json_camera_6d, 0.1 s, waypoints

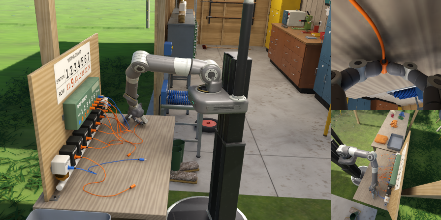R -184 94 2384, 16 68 72, -81 -32 49, 6, tips 0 -18 158, 30 112 166, 0 11 160, -30 103 173. Base. Camera 1005, 3 -93 -38
{"arm": {"position": [-0.184, 0.094, 2.384], "rotation": [-0.565, 0.659, -0.497, -0.809, -0.324, 0.490], "gripper": 0.006, "thumb": [0.000, -0.018, 0.158], "index": [0.030, 0.112, 0.166], "middle": [0.000, 0.011, 0.160], "ring": [-0.030, 0.103, 0.173]}, "base": [0.000, 0.000, 0.000]}

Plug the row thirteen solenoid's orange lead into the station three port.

{"arm": {"position": [-0.133, 0.077, 2.377], "rotation": [-0.562, 0.661, -0.497, -0.809, -0.314, 0.496], "gripper": 0.000, "thumb": [0.000, -0.001, 0.147], "index": [0.030, 0.099, 0.174], "middle": [0.000, -0.015, 0.141], "ring": [-0.030, 0.097, 0.175]}, "base": [0.000, 0.000, 0.001]}
